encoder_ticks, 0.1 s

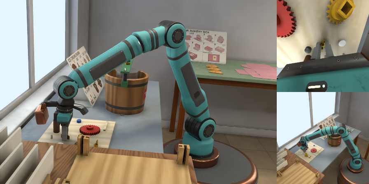R joints -42 24 94 0 62 29, 651 529 22, 0 0 -100, -22 97 0, 16. Base. Camera 168 1664 645, 15 -94 -31, -98 -18 8
1571,2321,3114,2045,2753,2380,16,0,0,2048

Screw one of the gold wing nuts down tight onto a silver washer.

1571,2320,3114,2045,2755,2379,0,0,0,2048
